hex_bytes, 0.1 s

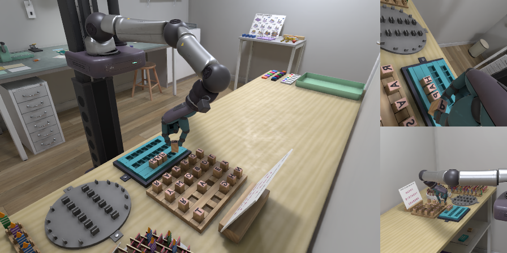R -39 405 584, 0 100 -1, -100 0 10, 6, tips 14 32 124, 15 62 126, 7 45 62, -10 42 56, -22 42 51. Camera 503, 1 51 86, 100 -2 0

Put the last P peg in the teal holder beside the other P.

7E984A7FF8027F3962FFF800800800800800800800800800800800800800800800
